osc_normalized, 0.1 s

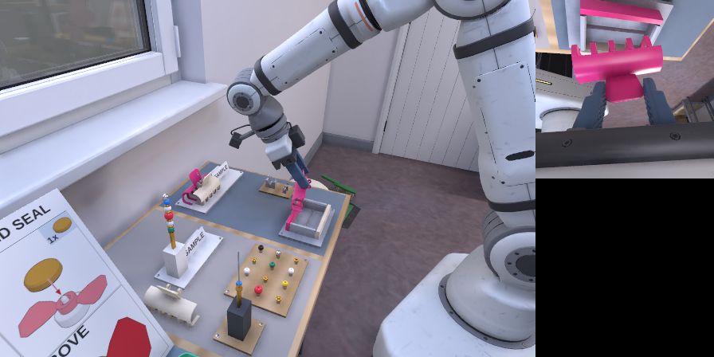R 453 96 138, -32 -43 -84, 70 -71 9, 39. Base. Camera 43 574 517, 63 -57 -53, -66 -75 3

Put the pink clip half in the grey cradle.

[-0.025, -0.023, -0.021, -0.048, 0.037, -0.089, 0.47, 0.000, 0.000, 0.000]
